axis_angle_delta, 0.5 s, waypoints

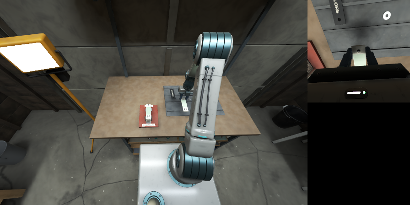R 530 -100 107, -4 3 -100, -1 -100 -3, 35. Base. Camera -3 148 795, 59 -2 -81, -3 -100 0

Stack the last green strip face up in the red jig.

position: -4.2 20.0 1.7; rotation: 0.70 0.71 -0.02 2.5; gripper: 3.0
base: 0.0 0.0 0.0
